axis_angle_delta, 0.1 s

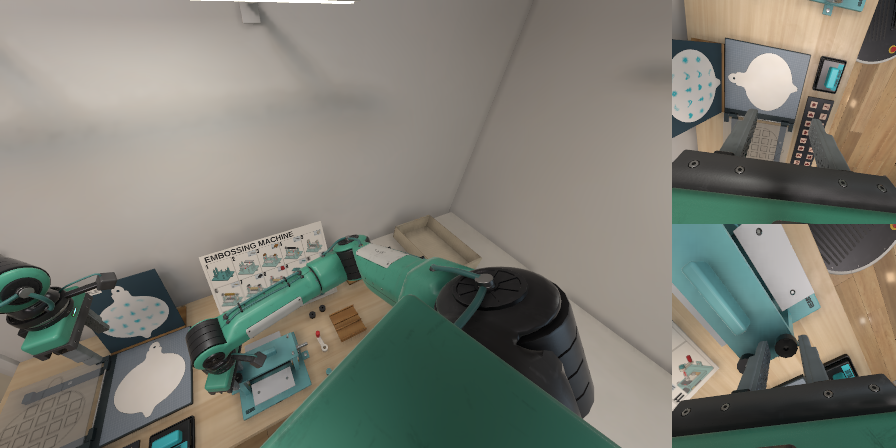R 441 -10 138, 0 0 -100, -78 63 0, 33. L 608 158 333, 0 0 -100, -95 31 0, 59. Base. Camera 118 -57 843, 54 -52 -66, -69 -73 0

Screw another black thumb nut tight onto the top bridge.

right position: -0.1 0.0 0.0; rotation: 0.00 0.00 1.00 28.9
left position: 0.0 0.0 0.0
base: 0.0 0.0 0.0
